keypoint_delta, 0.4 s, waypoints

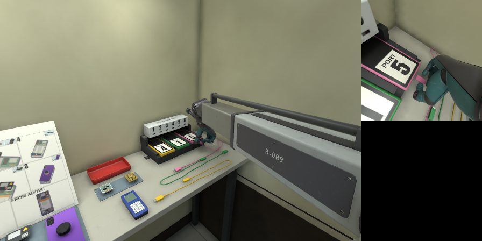R 97 458 852, -33 94 -3, 75 28 60, 8, tips 17 29 105, 18 67 106, 7 36 87, -8 31 78, -18 32 70. Base. Camera 1253, 0 36 93, 100 1 0

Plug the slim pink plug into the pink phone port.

R480500481542516538538503533t500499500i500500500m500500500r500500499l500500500 B500500500
